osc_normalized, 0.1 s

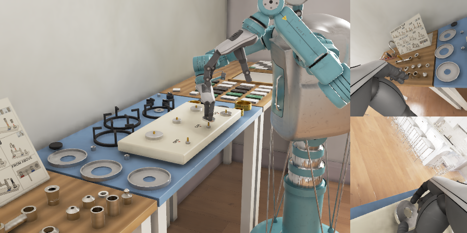R 413 76 80, 0 0 -100, -5 100 0, 27, tips 16 18 107, 16 76 108, 6 45 63. L 389 488 342, 0 0 -100, -97 -25 0, 96, tips 15 12 123, 21 -106 124, 4 -106 125. Base. Camera 517 1619 628, 1 -95 -33, -100 -1 -2

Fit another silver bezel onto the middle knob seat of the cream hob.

[0.000, 0.002, -0.014, 0.000, 0.000, 0.000, 0.76, 0.000, 0.000, 0.000, 0.000, 0.000, 0.000, 0.000, 0.000, 0.000, 0.000, 0.000, 0.000, 0.000, 0.000, 0.000, -1.00, 0.000, 0.000, 0.000, 0.000, 0.000, 0.000, 0.000, 0.000, 0.000, 0.000, 0.000, 0.000]
